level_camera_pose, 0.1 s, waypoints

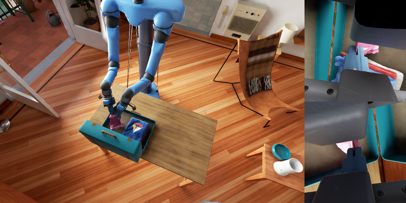R -278 1140 589, 16 78 -60, -32 -54 -78, 2. L -224 1141 565, -40 83 -40, 33 53 78, 2. Base. Camera 1310, 4 85 53, 100 -4 0
R431785397516578440468446422002 L444785391460583460533553578002 B500500500

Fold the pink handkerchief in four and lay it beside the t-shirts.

R433789405517580443467450420000 L447789398462585463534550580000 B500501500
